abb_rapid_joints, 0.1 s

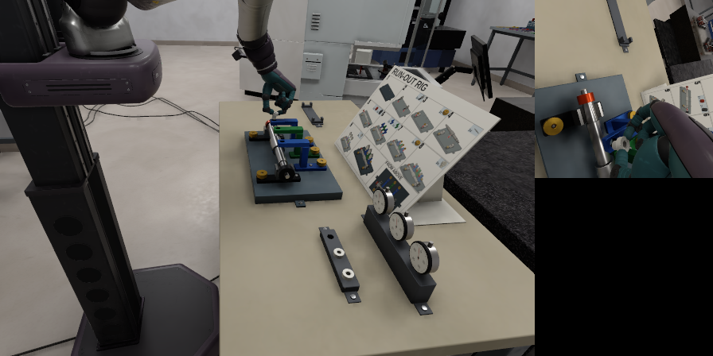R joints 34 77 65 119 60 -64 -117, 465 96 987, -10 -35 -93, 88 41 -25, 6, tips 18 31 106, 18 62 108, 6 44 65, -10 41 58, -21 38 54. Torso joints 880. Base. Camera 240 -740 1331, 20 81 -55, 98 -22 4
MoveAbsJ [34.3,76.5,65.5,118.9,60.3,-63.8,-116.6], vmax, fine, tool0;
g_MoveTo 6.5;
Set_thumb [17.9,31.4,106.0];
Set_index [17.8,62.0,107.8];
Set_middle [6.1,43.7,64.5];
Set_ring [-9.7,40.8,57.5];
Set_little [-20.8,38.3,53.6];
Set_torso [879.6];
Set_base [0.0,0.0,0.0];

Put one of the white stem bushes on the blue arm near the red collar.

MoveAbsJ [34.0,77.0,64.8,119.0,58.8,-63.8,-115.9], vmax, fine, tool0;
g_MoveTo 0.0;
Set_thumb [18.4,37.4,102.8];
Set_index [19.0,54.0,104.4];
Set_middle [6.0,43.7,64.4];
Set_ring [-9.9,41.0,56.9];
Set_little [-20.2,38.2,53.9];
